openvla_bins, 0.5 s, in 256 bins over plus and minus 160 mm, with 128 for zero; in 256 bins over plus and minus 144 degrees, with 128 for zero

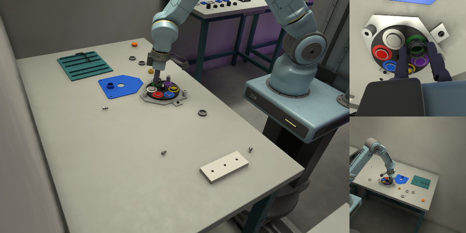R -67 -134 958, -19 77 61, -3 -63 78, 29. Base. Camera 543, 6 -78 -62

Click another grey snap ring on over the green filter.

127 134 132 128 128 128 72 128 128 128
